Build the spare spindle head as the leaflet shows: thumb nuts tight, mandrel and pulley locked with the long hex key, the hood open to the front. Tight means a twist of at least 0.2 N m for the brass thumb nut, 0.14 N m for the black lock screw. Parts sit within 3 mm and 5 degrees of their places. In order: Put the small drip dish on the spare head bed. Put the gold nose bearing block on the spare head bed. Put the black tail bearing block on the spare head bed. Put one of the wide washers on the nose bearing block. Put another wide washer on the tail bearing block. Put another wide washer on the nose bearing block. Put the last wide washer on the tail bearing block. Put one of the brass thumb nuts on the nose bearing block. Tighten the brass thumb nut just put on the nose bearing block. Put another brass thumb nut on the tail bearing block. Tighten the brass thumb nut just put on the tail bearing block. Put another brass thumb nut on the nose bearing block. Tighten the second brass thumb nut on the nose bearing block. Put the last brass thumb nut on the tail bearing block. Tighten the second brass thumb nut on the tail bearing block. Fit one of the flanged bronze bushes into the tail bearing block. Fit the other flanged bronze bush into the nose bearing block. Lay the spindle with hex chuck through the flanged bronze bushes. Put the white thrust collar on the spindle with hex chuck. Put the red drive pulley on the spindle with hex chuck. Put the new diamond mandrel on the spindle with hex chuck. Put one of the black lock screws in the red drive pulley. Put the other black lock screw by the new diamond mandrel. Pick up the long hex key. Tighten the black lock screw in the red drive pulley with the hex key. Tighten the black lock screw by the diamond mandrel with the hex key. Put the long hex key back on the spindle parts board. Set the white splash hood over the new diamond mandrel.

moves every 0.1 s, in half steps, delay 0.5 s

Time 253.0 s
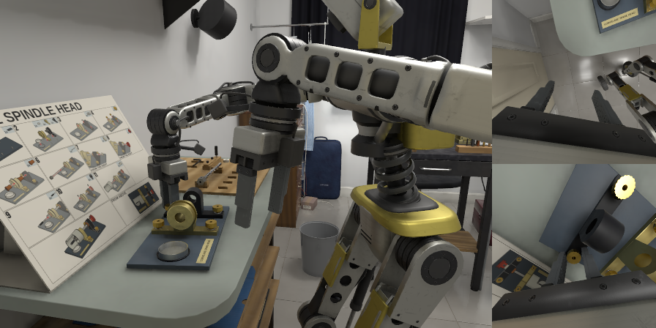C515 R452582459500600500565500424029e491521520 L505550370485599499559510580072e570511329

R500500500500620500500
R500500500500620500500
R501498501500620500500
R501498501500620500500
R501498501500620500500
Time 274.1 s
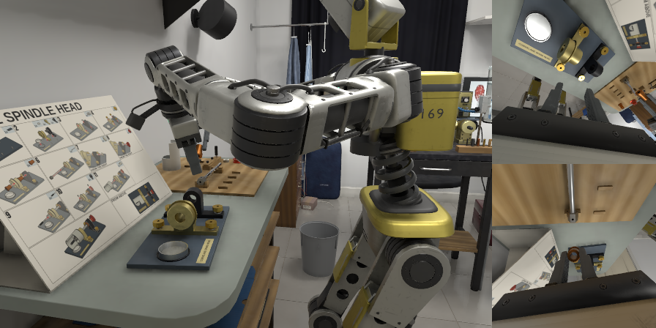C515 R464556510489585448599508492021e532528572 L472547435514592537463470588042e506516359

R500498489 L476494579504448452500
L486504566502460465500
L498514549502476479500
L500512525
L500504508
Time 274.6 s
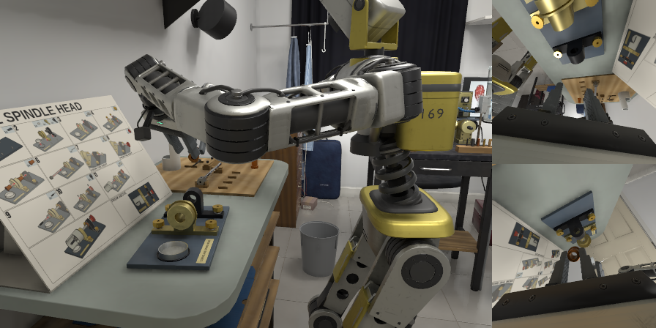C515 R466552483491562422595483475021e529537566 L466545457526581552415493553042e497517375

hold
L501500499500500500500
hold
hold
hold
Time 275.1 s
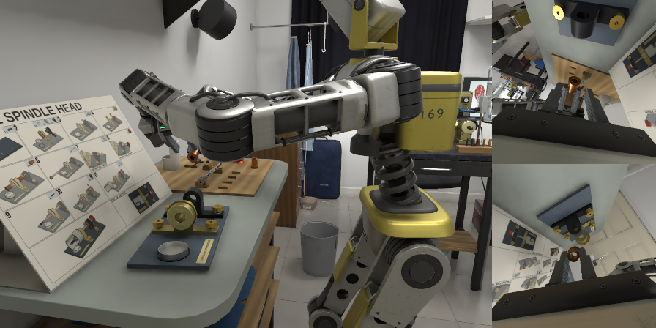C515 R466552482491560421595482475021e528537565 L463546472530572562405518526042e493520385

L504514510
L511526520
L515532527
L514530526
L510524521
L507518516
hold
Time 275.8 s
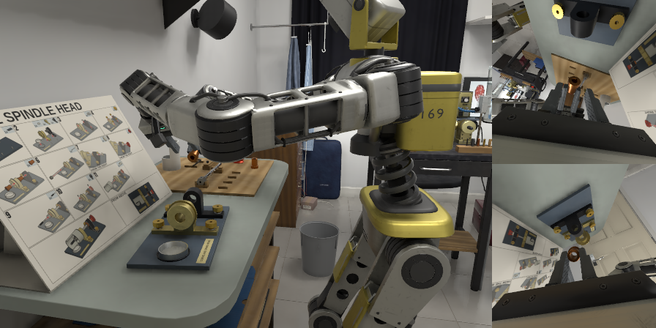C515 R466552482491560421595482475021e528537565 L463547473530572562405518526042e493520385

L503504503
L500500500
L500500500500500500460
L500498500500500500460
L500498500500500500473
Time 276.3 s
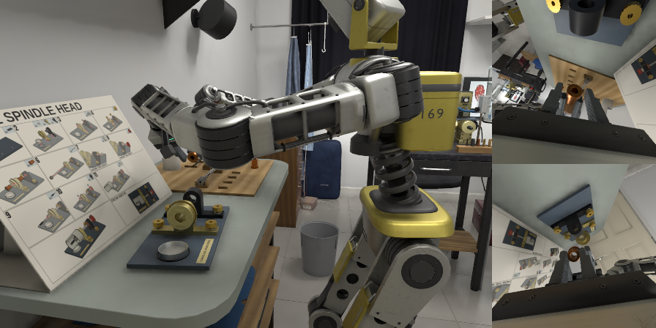C515 R466552482491560421595482475021e529537565 L466554479530572562405518526042e493524388

hold
L500500500
hold
hold
hold
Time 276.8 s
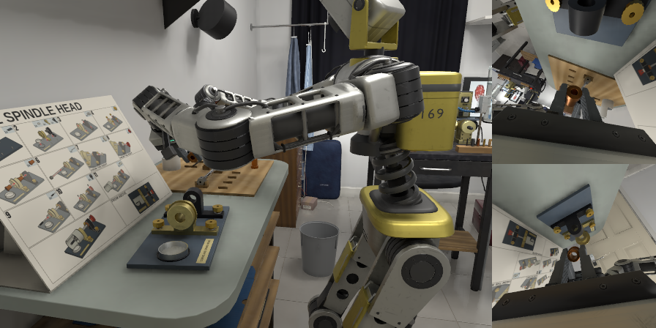C515 R466552482491560421595482475021e529537565 L466555479530572562405518525027e493524388

R500500500500502500512
hold
R500500500500500500500
hold
R503490514
R506472538501498501500
R516466554515490510500 L502502487497498503500
R529474556535478522500 L501510466491496506500
R539486549550466532500 L500518439486492511500
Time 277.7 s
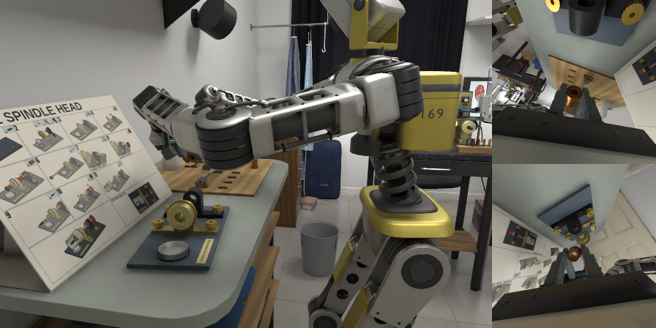C515 R466552482490560421595482475033e529537565 L466555479530572562405518525027e493524388

R542498540559460535500 L498526415480488517500
R540502536560456533500 L500530400477488519500
R541502533560454528500 L500534394476488521500
R539500535560452522500 L500542405479488518500
R540498536559450518500 L500558431483492514500
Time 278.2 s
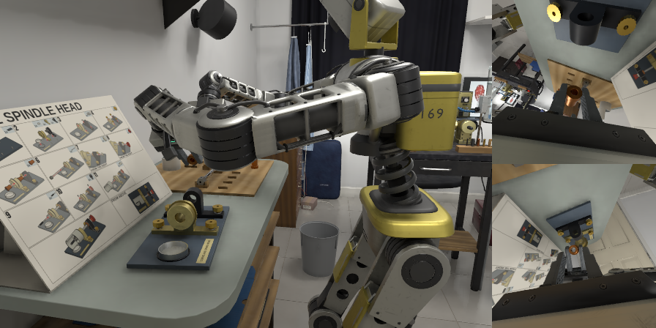C515 R471546493491572431599496483033e531531570 L466556474527576560404516523027e494523385

R538496533555454514500 L501564460490496507500
R531496529549460511500e486452491 L499556484
R521498519535472505500e490450496 L499536496
R510498510516486502500e496472499
L501502501
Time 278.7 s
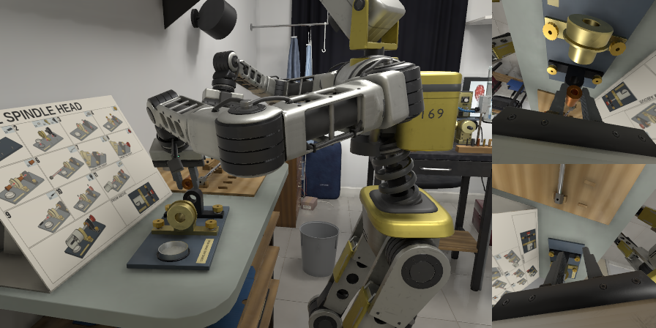C515 R481546503489596475593519531033e528520571 L466566449506589545400502510027e502521366

hold
hold
hold
hold
hold
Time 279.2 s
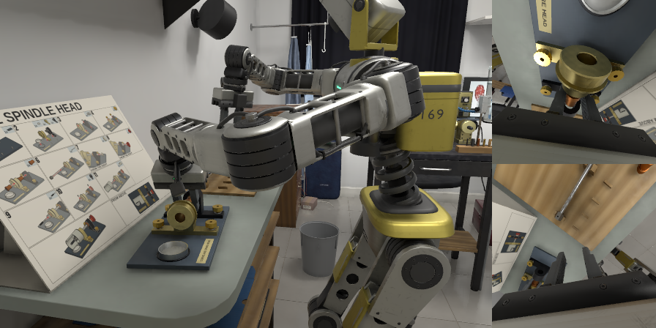C515 R487545508485599502580511559033e525510570 L466576446504590543400500509027e505524363

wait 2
L498500507
L500500511
L500498511500498500500
L500498508
L501498510
L501500513
L501500518
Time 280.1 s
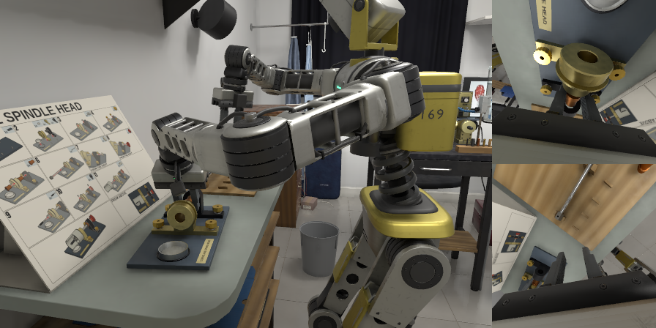C515 R487545508485599502580511559033e526510570 L466577447504590543400500509027e504524363

L502500523
hold
hold
L501498510
L501498504
